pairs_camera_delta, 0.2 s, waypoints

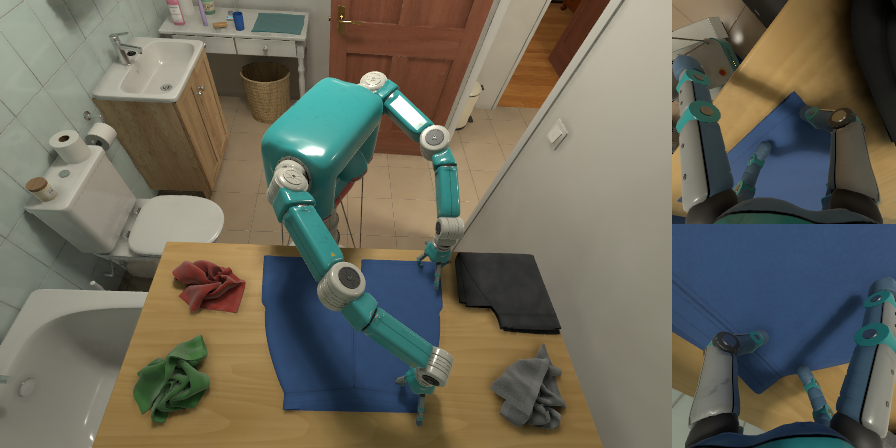R 225 462 936, -5 60 80, 100 5 2, 49, tips 0 -31 123, 96 0 109, 0 31 123, -96 0 109. L 338 150 1160, -5 64 77, 100 4 3, 50, tips 0 32 123, 95 0 110, 0 -31 123, -94 0 111. Base. Camera 1881, 4 -57 -82

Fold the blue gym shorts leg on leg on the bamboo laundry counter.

R: position x=+0 y=+2 z=+3 grip=+1 thumb thumb_x=+0 thumb_y=+0 thumb_z=+0 index index_x=+0 index_y=+0 index_z=+0 middle middle_x=+0 middle_y=+0 middle_z=+0 ring ring_x=+0 ring_y=+0 ring_z=+0 | L: position x=+0 y=+2 z=+2 grip=+1 thumb thumb_x=+0 thumb_y=+0 thumb_z=+0 index index_x=+2 index_y=+0 index_z=-2 middle middle_x=+0 middle_y=+0 middle_z=+0 ring ring_x=-3 ring_y=+0 ring_z=-3 | base forward=+0 left=+0 turn_left=+0.0
